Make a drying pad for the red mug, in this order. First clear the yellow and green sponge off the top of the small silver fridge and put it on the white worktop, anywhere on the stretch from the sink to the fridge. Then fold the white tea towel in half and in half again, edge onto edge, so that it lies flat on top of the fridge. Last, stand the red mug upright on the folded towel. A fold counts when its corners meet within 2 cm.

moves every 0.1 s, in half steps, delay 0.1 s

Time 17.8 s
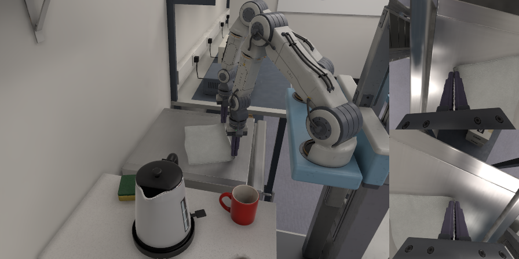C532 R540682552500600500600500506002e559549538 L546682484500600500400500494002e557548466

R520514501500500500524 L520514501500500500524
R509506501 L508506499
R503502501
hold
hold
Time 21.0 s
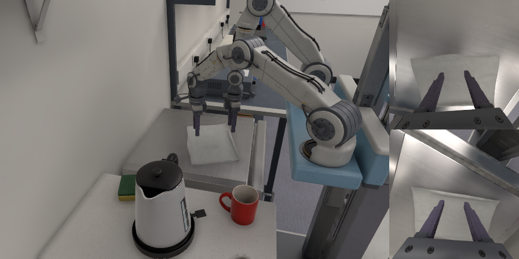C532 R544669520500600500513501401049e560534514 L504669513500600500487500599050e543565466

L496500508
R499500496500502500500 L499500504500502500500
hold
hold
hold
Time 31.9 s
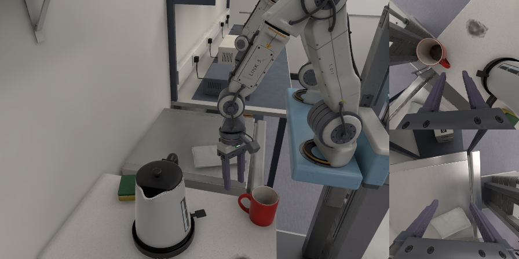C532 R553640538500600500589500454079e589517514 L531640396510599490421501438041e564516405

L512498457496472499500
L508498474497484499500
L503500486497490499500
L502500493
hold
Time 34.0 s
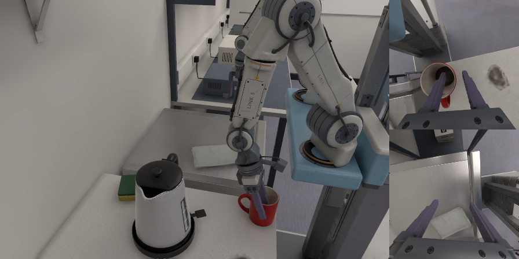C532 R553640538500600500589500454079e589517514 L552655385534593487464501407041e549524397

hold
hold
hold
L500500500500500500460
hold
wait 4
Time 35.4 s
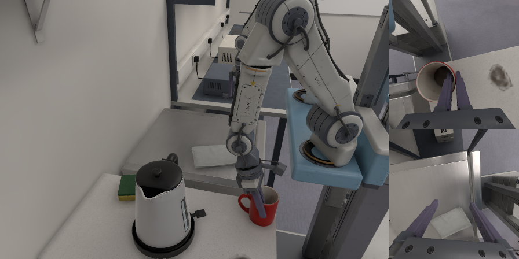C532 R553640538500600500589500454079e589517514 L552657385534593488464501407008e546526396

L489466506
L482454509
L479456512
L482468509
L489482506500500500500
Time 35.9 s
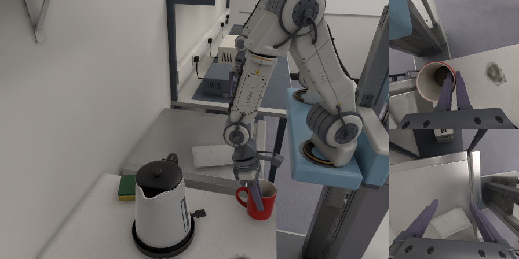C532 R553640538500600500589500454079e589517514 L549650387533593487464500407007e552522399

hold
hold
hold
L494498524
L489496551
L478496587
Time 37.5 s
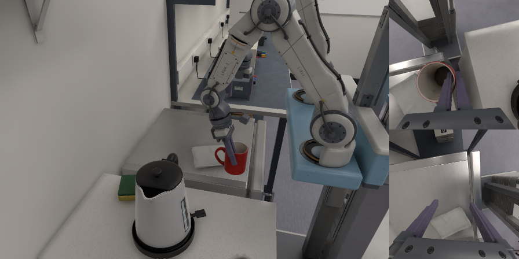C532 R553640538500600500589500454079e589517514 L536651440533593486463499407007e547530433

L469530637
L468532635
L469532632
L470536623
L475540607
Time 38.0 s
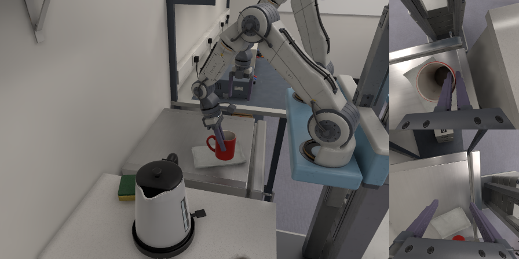C532 R553640538500600500589500454079e589517514 L530657465533593486463499407007e544540446

L482550574
L491558539
L495554517
L498542505
L498526501
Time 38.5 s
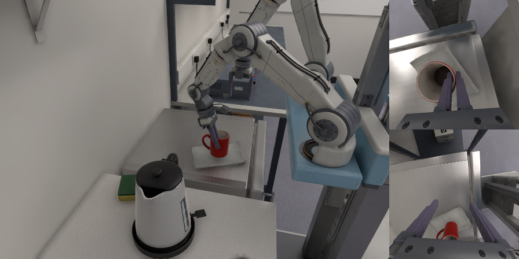C532 R553640538500600500589500454079e589517514 L527668479533593486463499407007e541552455

hold
L500504500
hold
hold
L500500500500500500532
hold
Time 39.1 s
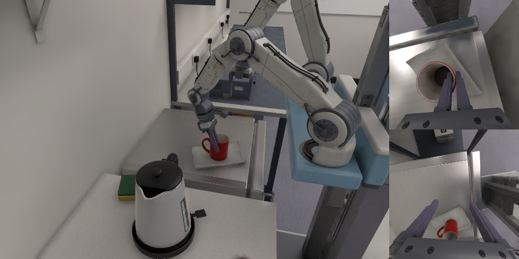C532 R553640538500600500589500454079e589517514 L527671480533593487463500407007e540555456

hold
hold
L500488500
L500468500
L501440497
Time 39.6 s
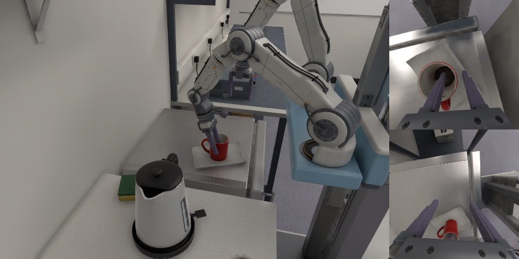C532 R553640538500600500589500454079e589517514 L527671480533593487463500407039e540555456

L501412496
L502398482500500500508
L504396458
L508404433500500500508
L511416417
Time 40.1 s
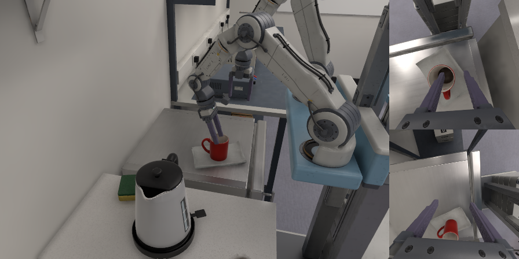C532 R553640538500600500589500454079e589517514 L527652476533594487464500407055e546539448

L511432419499500498504
L509450431
L506466451
hold
hold
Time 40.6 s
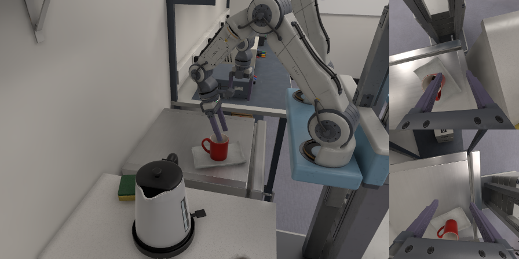C532 R553640538500600500589500454079e589517514 L529641462533593487464500407059e550531439

hold
hold
hold
hold
hold
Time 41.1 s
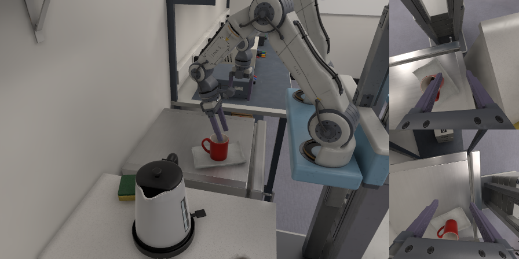C532 R553640538500600500589500454079e589517514 L529640461534593487464500407059e550530438

hold
hold
hold
hold
hold
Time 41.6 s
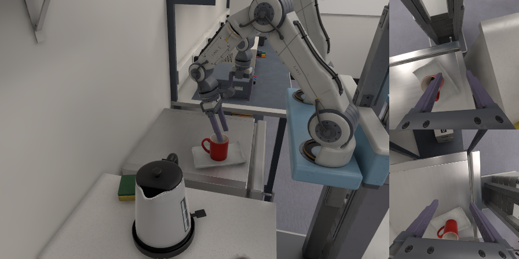C532 R553640538500600500589500454079e589517514 L529640461534593487464500407059e550530438

done
